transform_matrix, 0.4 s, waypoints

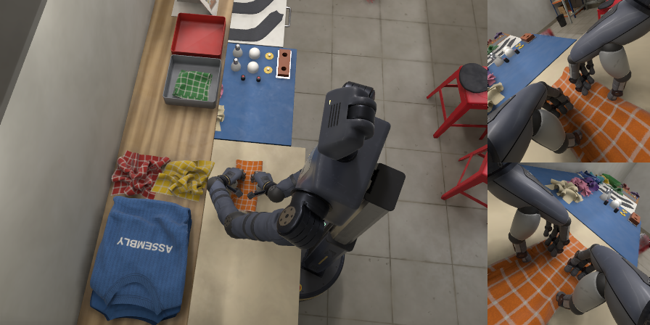R 309 -50 17, 19 8 -98, 64 -77 5, 37, tips 15 22 124, 21 74 125, 4 74 125, -12 73 122, -28 75 109. L 380 -29 17, -19 -4 -98, 5 100 -5, 38, tips 16 -20 124, 21 -73 125, 4 -73 125, -12 -72 122, -28 -73 109. Base. Camera 97 559 1784, 16 -36 -92, -90 -44 1
right matrix: 0.746 0.639 0.185 0.309 0.636 -0.767 0.085 -0.050 0.196 0.055 -0.979 0.017; gripper: 0.037; thumb: 0.015 0.022 0.124; index: 0.021 0.074 0.125; middle: 0.004 0.074 0.125; ring: -0.012 0.073 0.122; little: -0.028 0.075 0.109
left matrix: -0.981 0.052 -0.187 0.380 0.061 0.997 -0.043 -0.029 0.184 -0.053 -0.981 0.017; gripper: 0.038; thumb: 0.016 -0.020 0.124; index: 0.021 -0.073 0.125; middle: 0.004 -0.073 0.125; ring: -0.012 -0.072 0.122; little: -0.028 -0.073 0.109
base: 0.000 0.000 0.000

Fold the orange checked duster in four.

right matrix: 0.745 0.638 0.196 0.309 0.639 -0.766 0.069 -0.051 0.194 0.074 -0.978 0.014; gripper: 0.005; thumb: 0.017 0.044 0.119; index: 0.021 0.061 0.123; middle: 0.004 0.066 0.123; ring: -0.012 0.067 0.122; little: -0.028 0.069 0.109
left matrix: -0.980 0.060 -0.188 0.379 0.070 0.996 -0.049 -0.028 0.185 -0.061 -0.981 0.013; gripper: 0.004; thumb: 0.017 -0.044 0.119; index: 0.021 -0.060 0.122; middle: 0.004 -0.064 0.123; ring: -0.012 -0.065 0.121; little: -0.028 -0.067 0.109
